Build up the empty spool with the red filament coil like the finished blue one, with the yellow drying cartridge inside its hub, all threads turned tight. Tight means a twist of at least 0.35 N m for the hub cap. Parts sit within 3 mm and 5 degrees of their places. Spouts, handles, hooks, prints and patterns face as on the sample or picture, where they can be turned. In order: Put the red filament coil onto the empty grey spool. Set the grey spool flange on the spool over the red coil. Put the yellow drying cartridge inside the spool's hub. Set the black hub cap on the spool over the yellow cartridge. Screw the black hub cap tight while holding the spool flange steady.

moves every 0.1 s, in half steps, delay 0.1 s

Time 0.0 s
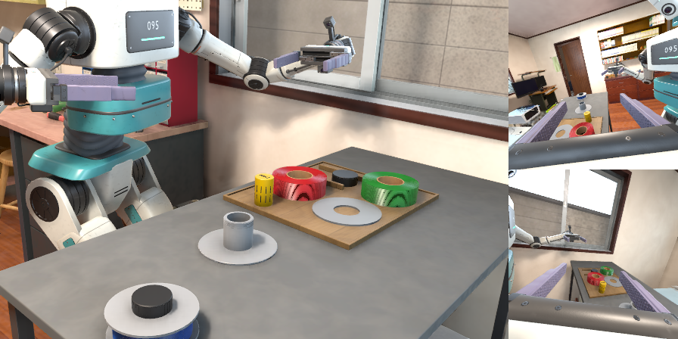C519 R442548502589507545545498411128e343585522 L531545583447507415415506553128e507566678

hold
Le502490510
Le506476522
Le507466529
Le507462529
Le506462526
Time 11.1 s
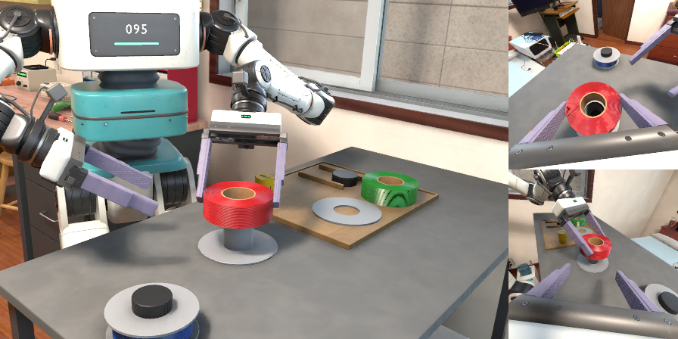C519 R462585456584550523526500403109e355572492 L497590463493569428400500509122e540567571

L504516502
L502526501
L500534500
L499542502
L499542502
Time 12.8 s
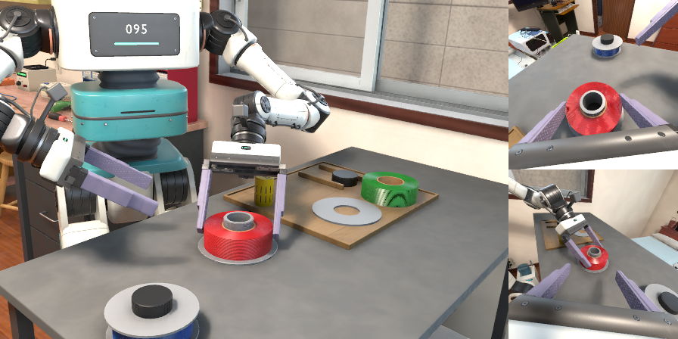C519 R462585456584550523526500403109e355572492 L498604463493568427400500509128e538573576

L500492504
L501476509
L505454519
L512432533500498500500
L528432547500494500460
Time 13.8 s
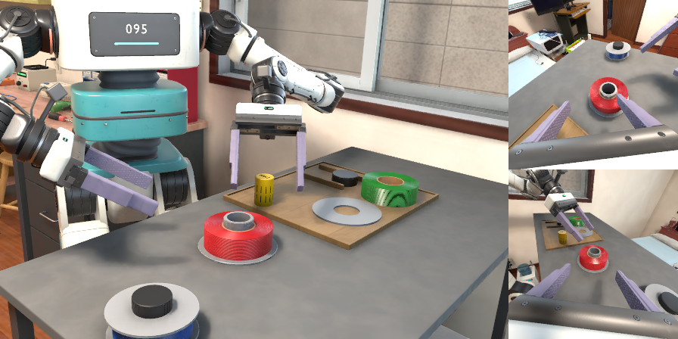C519 R462585456584550523526500403109e355572492 L512589481500567426400500500100e550563594

L579510570498486499500
L579510570496486498500
L574518562496486498500
L565528551498488499500
L549534534499492502500
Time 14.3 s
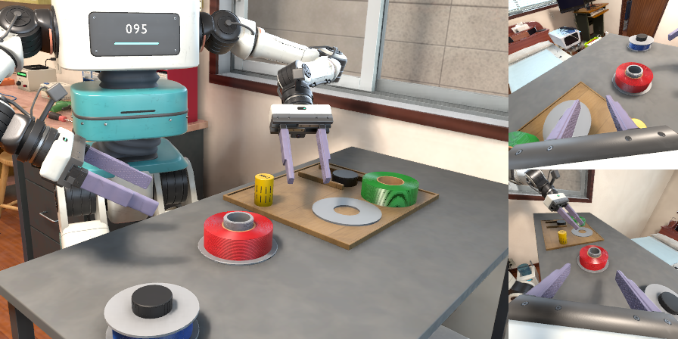C519 R462585456584550523526500403109e355572492 L534592500511564424401500487062e555548621

L527532514500496500500
L511526500
L503518497
L501510498
hold
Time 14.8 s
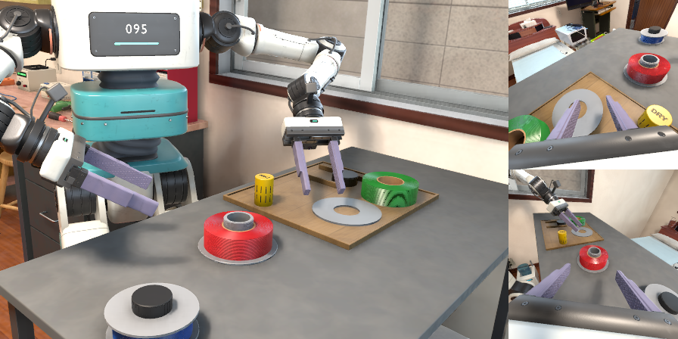C519 R462585456584550523526500403109e355572492 L541600504513564424401500483062e554544626

hold
hold
L501514492
L502528486
L502532486
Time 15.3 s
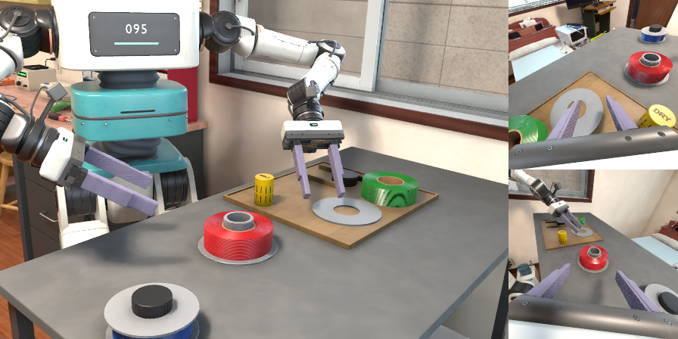C519 R462585456584550523526500403109e355572492 L541602503513564424401500483062e554546625

L501528487
L501520492
L502512496
hold
hold
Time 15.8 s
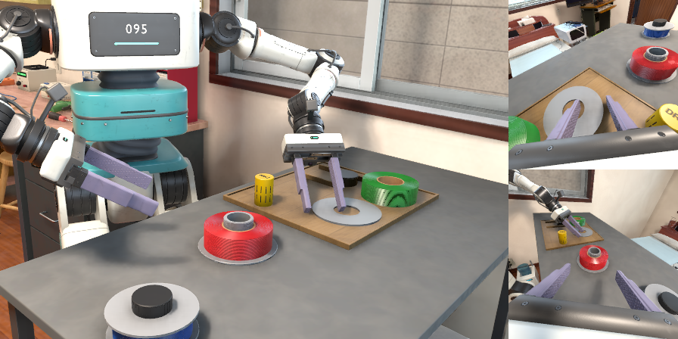C519 R462585456584550523526500403109e355572492 L541608500513564424401500483062e553552622

L500500500500500500474
hold
hold
hold
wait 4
L500482500e505484498
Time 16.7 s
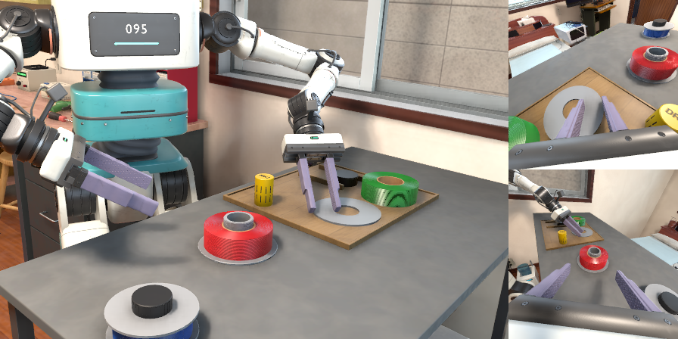C519 R462585456584550523526500403109e355572492 L541608500513564424401500483042e553552622

L495460496
L480438485499502502500
L462428473498504504500
L437442458500506506500
L419466446499508508500
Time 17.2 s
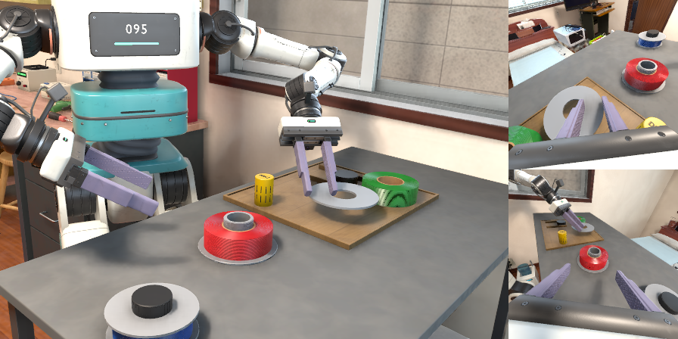C519 R462585456584550523526500403109e355572492 L537596497511564424401499484042e554550619

L410482440499508508500
L409486438499508508500
L409488438499508508500e474544407
L408490440499508508500
L410488440499508508500
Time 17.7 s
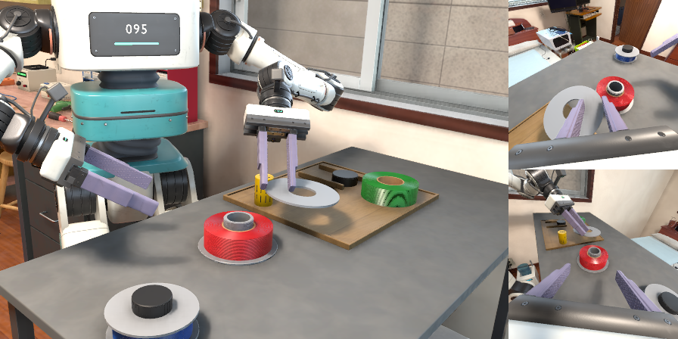C519 R462585456584550523526500403109e355572492 L513590481501564423401491491042e549565596

L412488441499508508500
L417492445499508508500
L425498451499508508500
L449506467
L471514481498502504500
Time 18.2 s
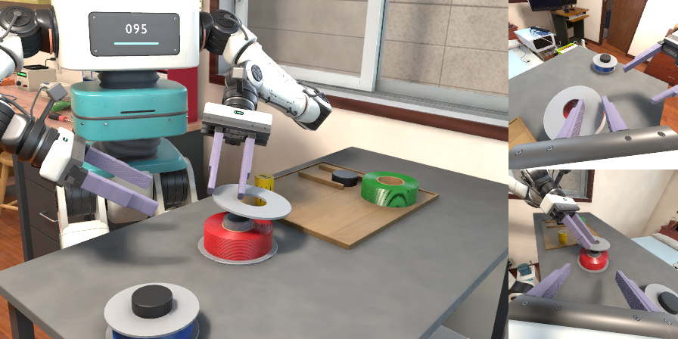C519 R462585456584550523526500403109e355572492 L490588466490564423401484499042e538572574

L488514493
L496512498
L500506500
hold
hold
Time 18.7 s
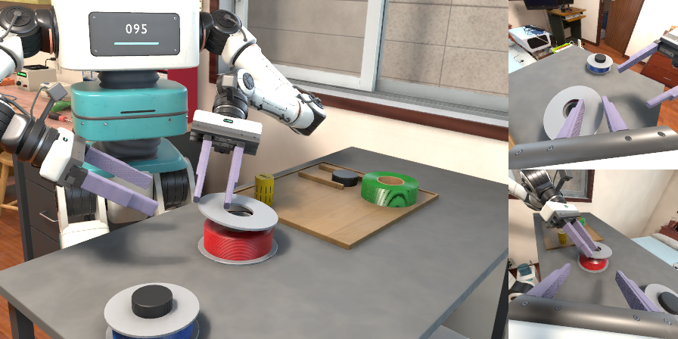C519 R462585456584550523526500403109e355572492 L486591463489563423402482500042e536574572

hold
L502508501
L503516499
L503516499
L500510500
hold
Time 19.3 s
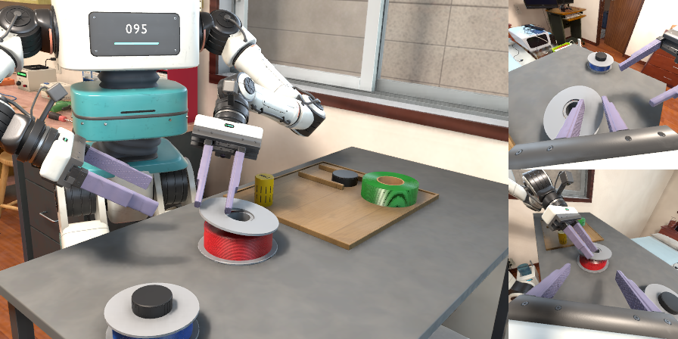C519 R462585456584550523526500403109e355572492 L486593463489563423402482500042e535575573

hold
hold
hold
L498500499500500500515
hold
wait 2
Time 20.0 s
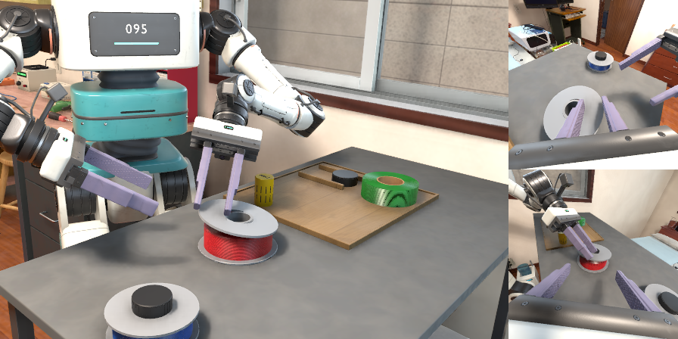C519 R462585456584550523526500403109e355572492 L486594463489563423402482500042e535576573

hold
hold
hold
hold
L499490508503500497463
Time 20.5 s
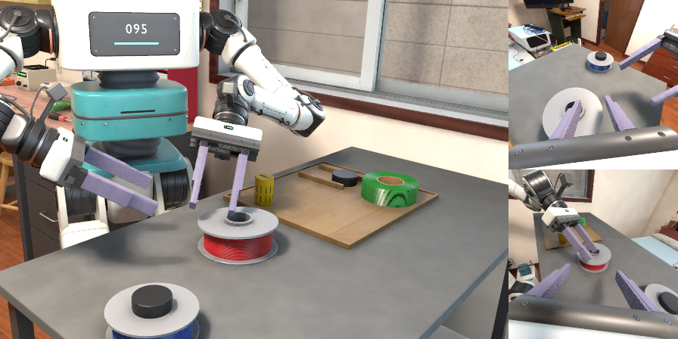C519 R462585456584550523526500403109e355572492 L486594463489563423402482500057e535575573

L497482518509502495500
L492488534519502491500
L492500549527502488500e506470470
L488506558532502485500
L490510561532504485500
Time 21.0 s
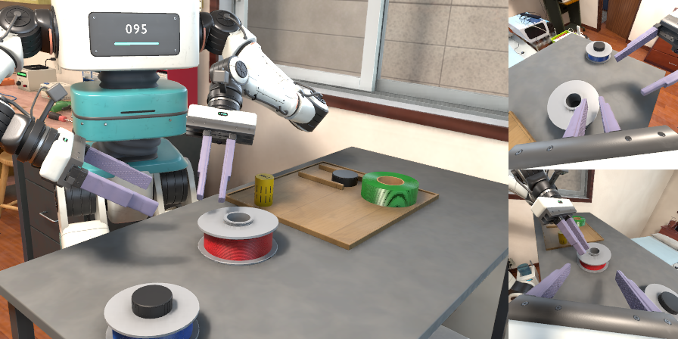C519 R462585456584550523526500403109e355572492 L485592472493575434400490499020e536571568

L493518553528504486500
L495530542523502488500
L497536523513500495500
L500536506
L504524495
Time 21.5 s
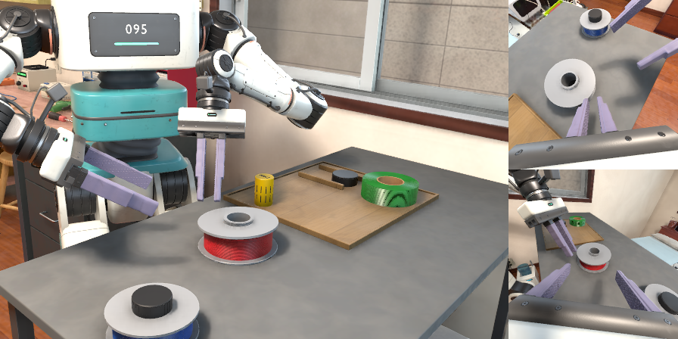C519 R462585456584550523526500403109e355572492 L483599483500586450400500500020e535568563

L506508492
L506500492
L506498492
hold
hold
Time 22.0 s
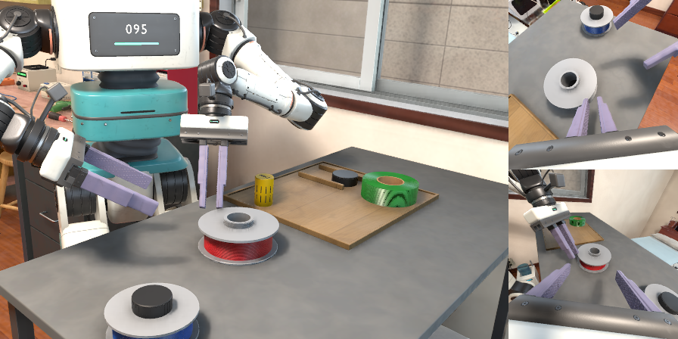C519 R462585456584550523526500403109e355572492 L484600481500587450400500500020e535569564

hold
L498482506
L498464514498504499540
L508448532495512502540
L525444548490520502540
L539454556488528503540
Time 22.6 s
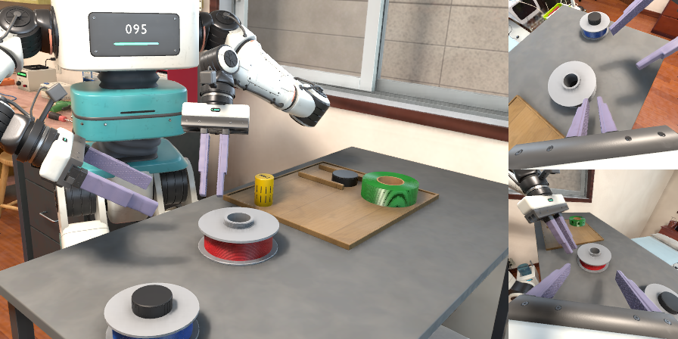C519 R462585456584550523526500403109e355572492 L485593484497586448400499504020e538566566

L549472558485532505523
L555480556484532506500
L554482558484532506500
L554482558485534505500
L554482558485534505500
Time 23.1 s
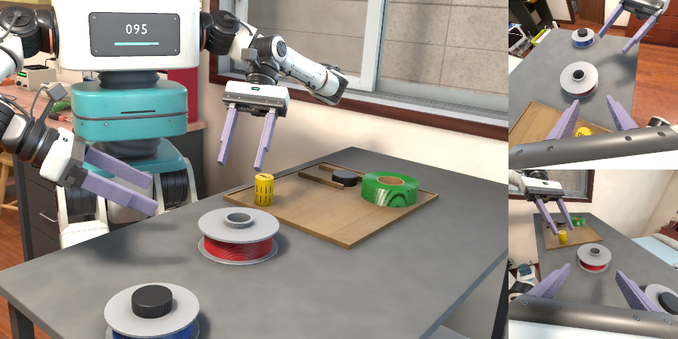C519 R462585456584550523526500403109e355572492 L498585500478577440405497532064e553558599

L549486553485530505500
L541494546487526505500
L529504530490520502500
L518512514493512501500
L507516505
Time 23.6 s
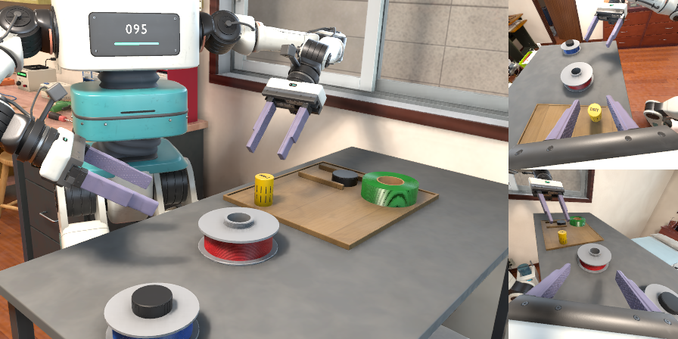C519 R462585456584550523526500403109e355572492 L510582513459568439417500555064e555537627

L502512501
hold
hold
hold
L496512498
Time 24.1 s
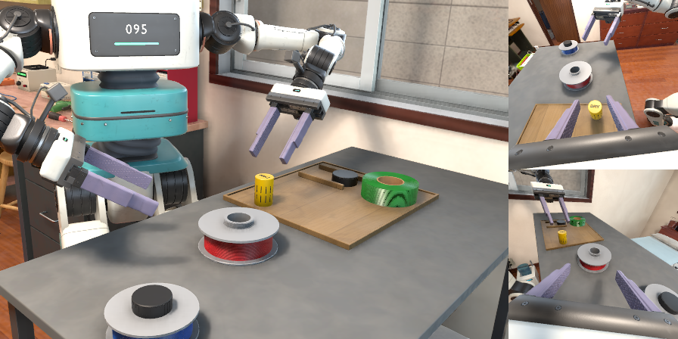C519 R462585456584550523526500403109e355572492 L511585513457567439418500557064e555536628

L492526494
L491534490
L493536491
L494530493
L496520494
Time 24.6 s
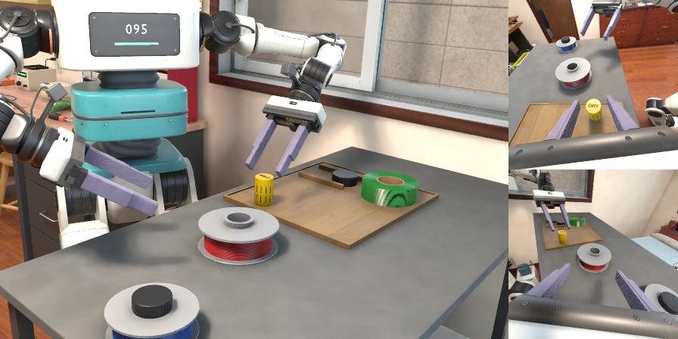C519 R462585456584550523526500403109e355572492 L509592512457567439418500557064e555541626

L498512495
L499506497
L500502500
hold
L500500500
L500500500500500500467
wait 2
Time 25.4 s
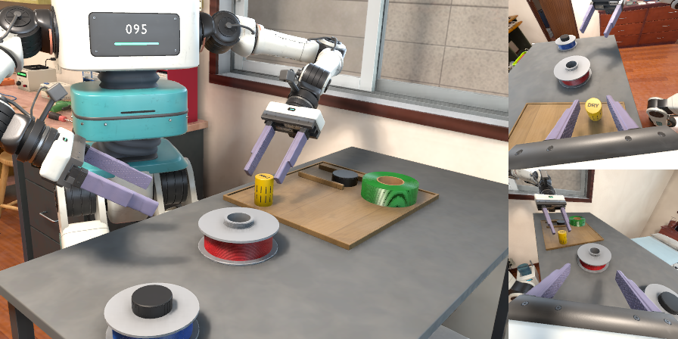C519 R462585456584550523526500403109e355572492 L509595511457567439418500557064e555544625

hold
hold
hold
hold
hold
L500484500
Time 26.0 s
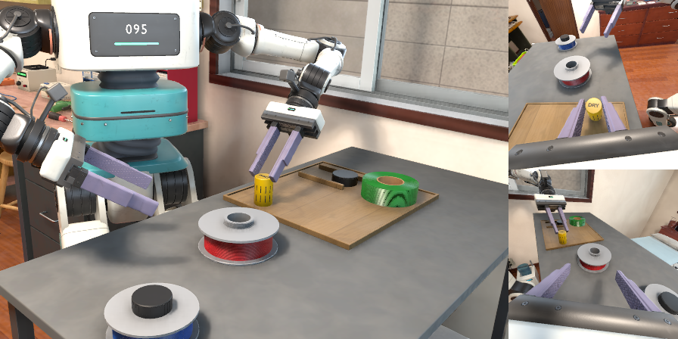C519 R462585456584550523526500403109e355572492 L509595511457567439418500557038e555544625

L498464495
L494442478500494500500
L489432459500486500500
L485448433500480500500
L481470412500474500500
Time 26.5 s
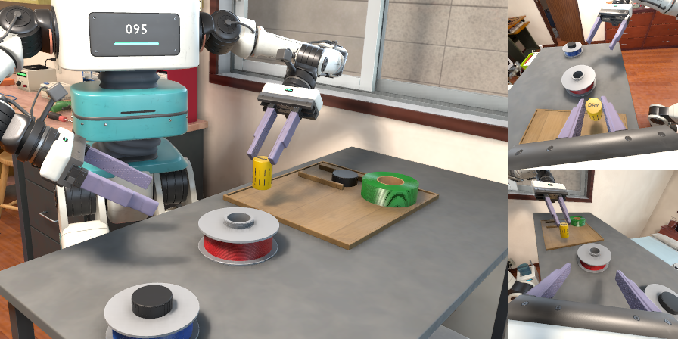C519 R462585456584550523526500403109e355572492 L507582504462568437414500551038e555546620

L479482402498468499500
L477486401498466499500
L477488401497468501500
L478492404499470502500
L480498413500472500500
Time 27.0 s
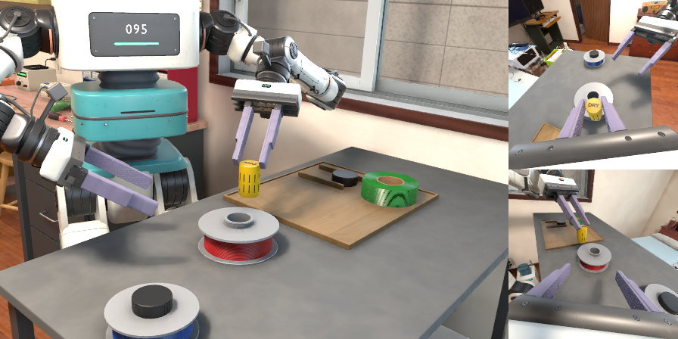C519 R462585456584550523526500403109e355572492 L501578478481567428403500525038e550562588

L483502428498474499500
L488510451498482499500
L494518474500492500500
L499516491
L501512498
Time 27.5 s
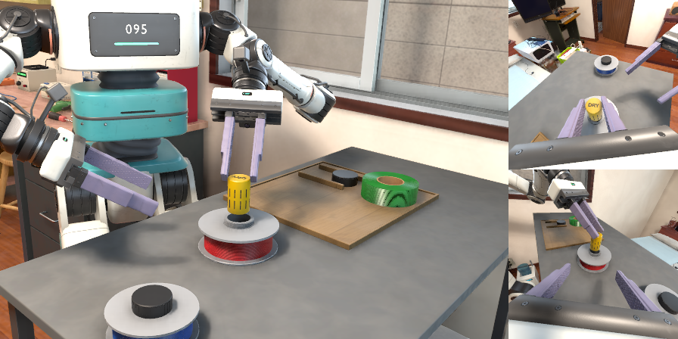C519 R462585456584550523526500403109e355572492 L497579463493567426400500509038e540566569

L502506501
hold
hold
hold
L498512499
L499526497
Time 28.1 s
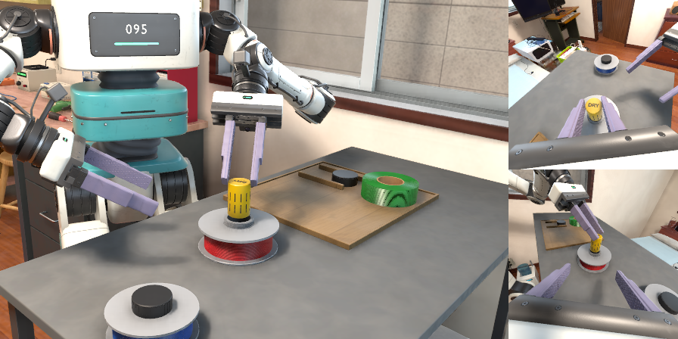C519 R462585456584550523526500403109e355572492 L498581463493567426400500509038e540566570

L501542498
L500552500
L500548500
L500540500
L499526502
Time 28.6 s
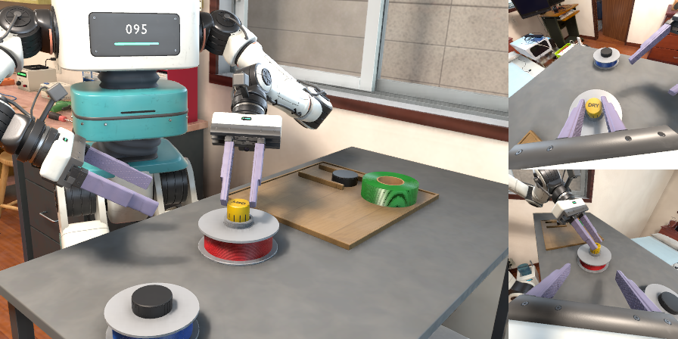C519 R462585456584550523526500403109e355572492 L497591463493567426400500509038e539571573

L499514502
L500506500
hold
hold
L500500500500500500514
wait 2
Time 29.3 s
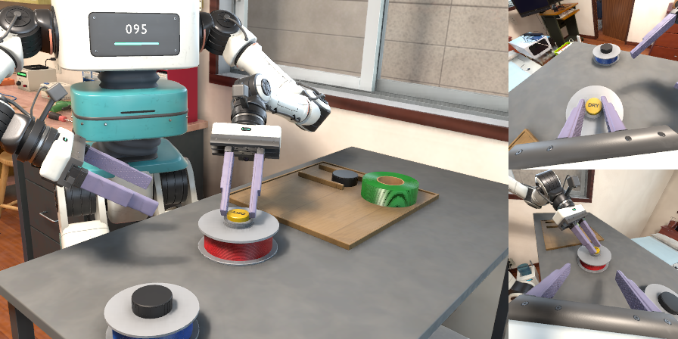C519 R462585456584550523526500403109e355572492 L497595463493567426400500509038e539572575

hold
L501492503
L502476510
L511464526503502499523
L528466551510508496500
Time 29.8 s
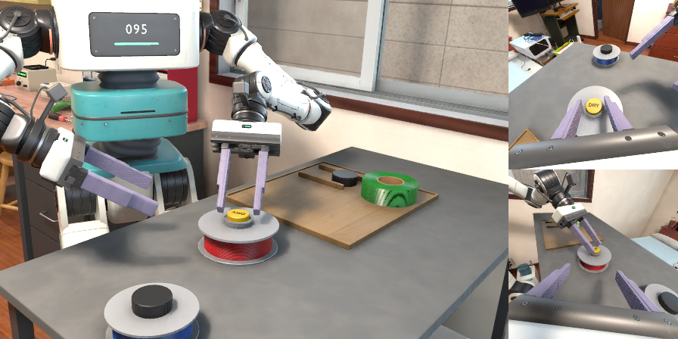C519 R462585456584550523526500403109e355572492 L498593464493567426400500509052e539572575

L544478571518514493500
L556492582522518490500
L561506587524520490500
L565510588524520489500
L565508588524520489500
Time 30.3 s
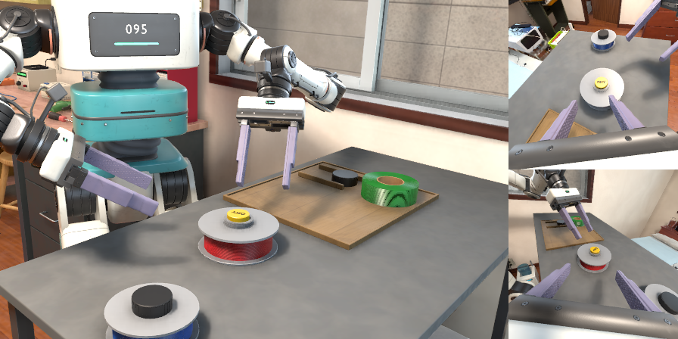C519 R462585456584550523526500403109e355572492 L510589483490578438403505522075e550561587

L565508588524520489500
L565508588524520489500
L565508588526520489500
L567508589526520489500
L567508589524520490500
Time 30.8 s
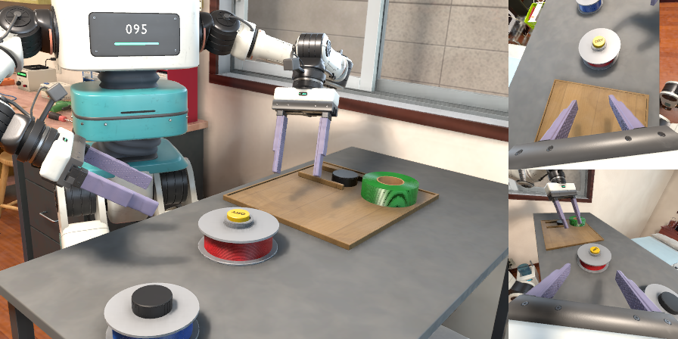C519 R462585456584550523526500403109e355572492 L528591507489591460409508542075e556550603

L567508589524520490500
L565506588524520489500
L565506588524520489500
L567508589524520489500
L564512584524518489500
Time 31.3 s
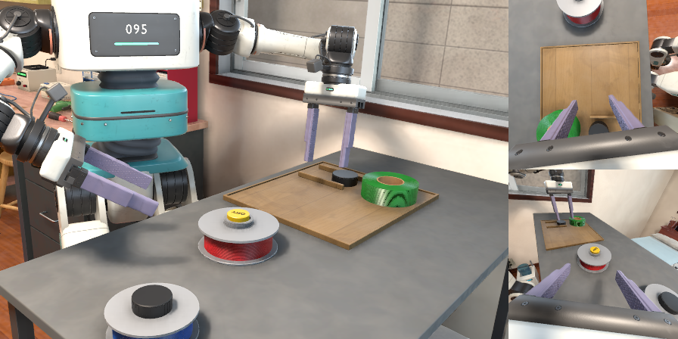C519 R462585456584550523526500403109e355572492 L546592531493598482420505560075e557540617

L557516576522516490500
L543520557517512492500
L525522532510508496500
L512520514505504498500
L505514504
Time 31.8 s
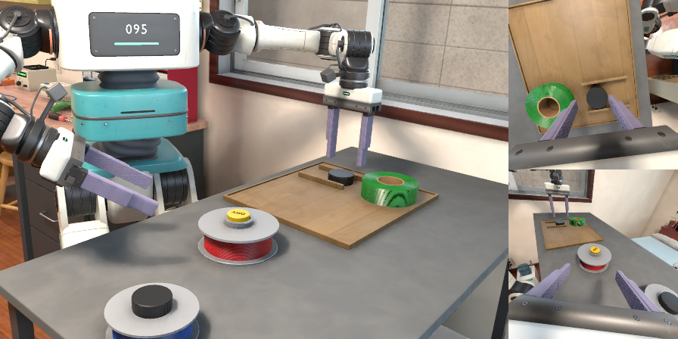C519 R462585456584550523526500403109e355572492 L559597549499600499429500570075e556535624

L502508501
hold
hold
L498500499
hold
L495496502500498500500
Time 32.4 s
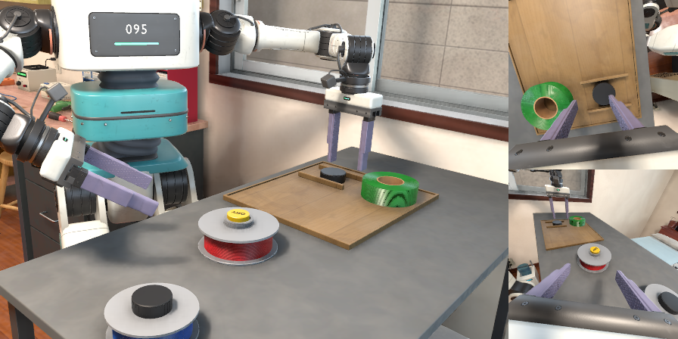C519 R462585456584550523526500403109e355572492 L560599549500600500429500571075e556535624

L486490507500494500500
L477486512500492500500
L469488517500490500500
L472498514500490500500
L485508509
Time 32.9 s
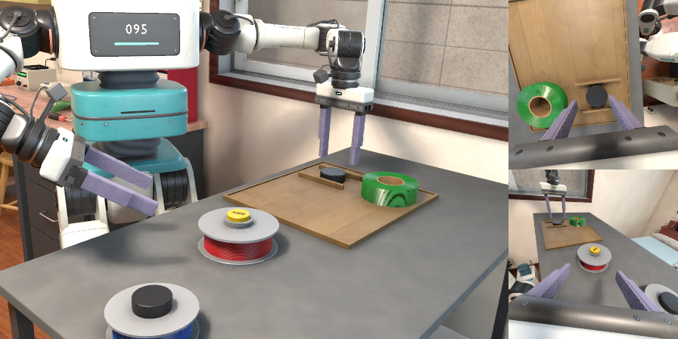C519 R462585456584550523526500403109e355572492 L554597552500600500425500566075e555533627

L494514504
L500510500500498500500
L501506498
hold
hold
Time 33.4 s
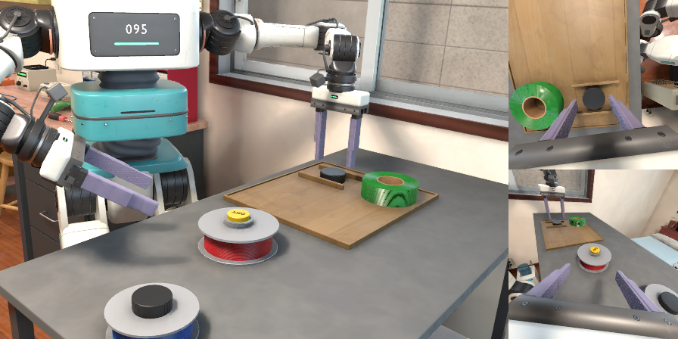C519 R462585456584550523526500403109e355572492 L553599553500600500423500564075e555532628

hold
L499518502
L499536502
L499540502
L498534499
L500524500
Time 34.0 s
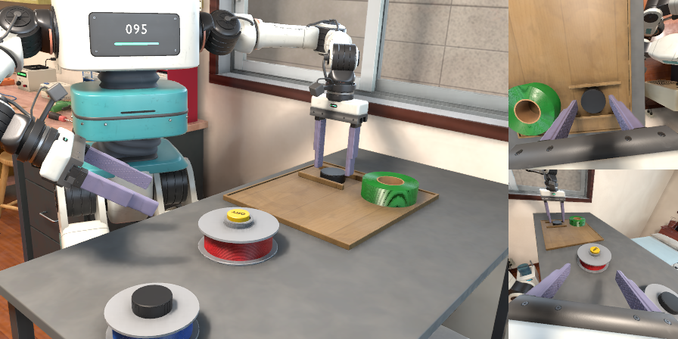C519 R462585456584550523526500403109e355572492 L553605553500600500423500564075e555533628

L500514500
hold
hold
L500500500500500500474
hold
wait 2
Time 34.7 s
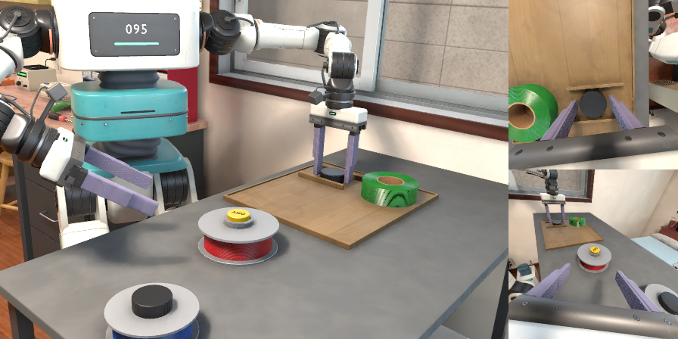C519 R462585456584550523526500403109e355572492 L553609553500600500423500564075e555533628

hold
hold
hold
hold
L500482500
L497462497
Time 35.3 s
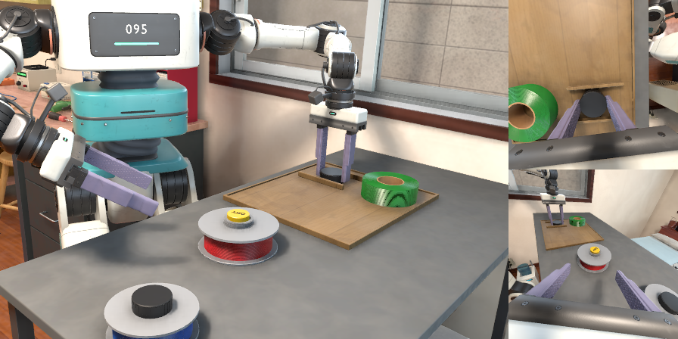C519 R462585456584550523526500403109e355572492 L553608553500600500423500564060e555533628

L489440485500494500500
L481430468502488501500
L467442445502478501500e514542430
L455464427500470500500
L448482417500468500500
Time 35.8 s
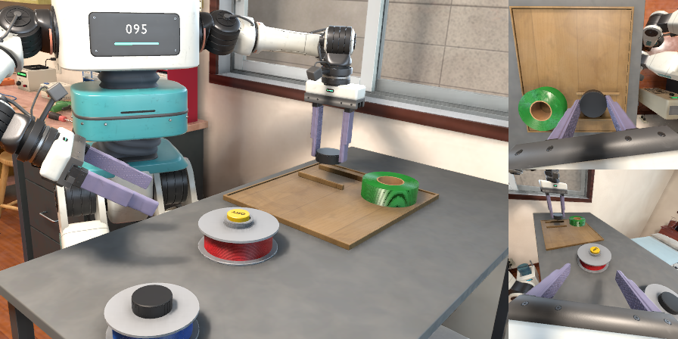C519 R462585456584550523526500403109e355572492 L547593544500600500416500554060e557538620

L445492414500466500500e500530392
L446496412500466500500e497504399
L448496413498466499500e494484406
L447496415497466501500e489478413
R502500501 L447494415497466501500e482480410
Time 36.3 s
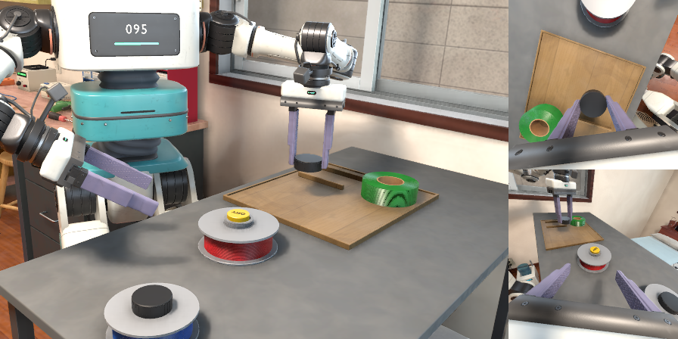C519 R462585456584550523526500403109e355572492 L533591520500600501403500524060e556543591

R514504504 L445496414498466499500e475478409
R529508508 L445496414498464499500e466488410
R547510511 L448494413497464501500e459496413
R559512514 L448496413497466501500e453492415
R565514516 L447496415498466499500e446490416
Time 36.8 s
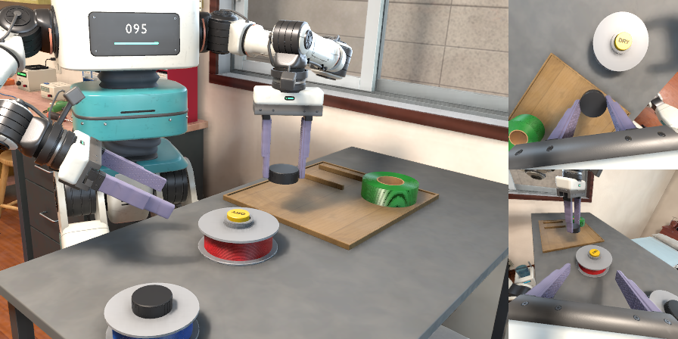C519 R470586457584550523526500403109e359573492 L518590497500600501400500491060e548539566

R563514516 L447496415498466499500e441494423
R561512515 L445494414498466499500
R558516516 L447496415498468499500
R550520515 L453500421497470501500
R541522511 L460506435497474501500
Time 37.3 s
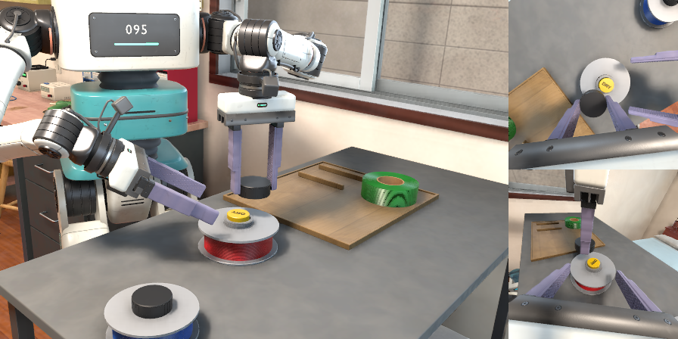C519 R486591462584550523526501404109e371574491 L503589473500600501408500461060e530536544

R532518507 L475512457498482499500
R522514505 L486518477498492499500
R512510503 L496516490
R507508503 L500512496
hold
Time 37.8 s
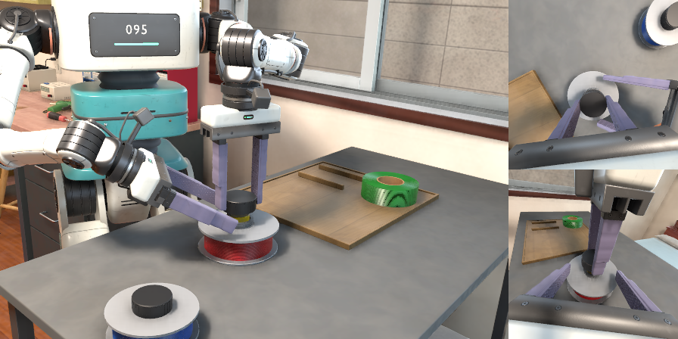C519 R493595463584550523526500403109e377575492 L498592465500600500413500450060e519535536

L499502502500498500500
hold
hold
L503510499
L503520499
